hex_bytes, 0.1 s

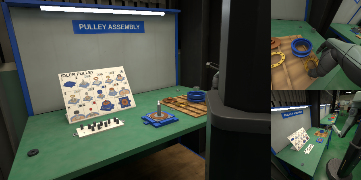R 437 281 921, -26 96 14, 44 -2 90, 53, tips 20 7 149, 20 105 150, 8 52 89, -13 49 80. Base. Camera 352, -2 23 97, 100 7 0

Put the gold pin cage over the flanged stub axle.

7ED80084B80080080089B800800800800800800800800800800800800800800800
